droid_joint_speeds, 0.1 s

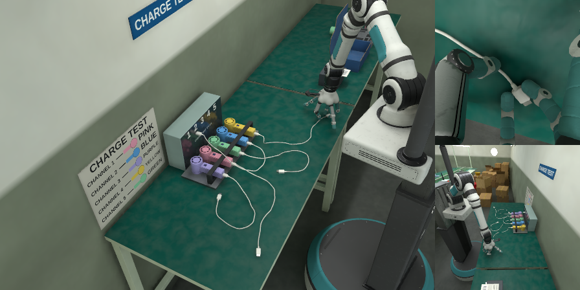R joints 33 47 114 16 20 63, 449 -222 16, 4 9 -100, -36 -93 -10, 39, tips 0 -27 146, 109 -35 132, 16 22 146, -16 22 146, -113 -36 129. Torso joints 759. Base. Camera -249 1257 1218, 53 -54 -65, -75 -65 -7

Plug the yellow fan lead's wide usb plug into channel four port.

[0.00, 0.00, 0.00, 0.01, 0.00, -0.01, 0.80, 0.000, 0.012, 0.010, 0.000, 0.000, 0.000, 0.001, 0.003, 0.011, 0.000, 0.000, 0.000, 0.000, 0.000, 0.000, -0.001, 0.000, 0.000, 0.00]
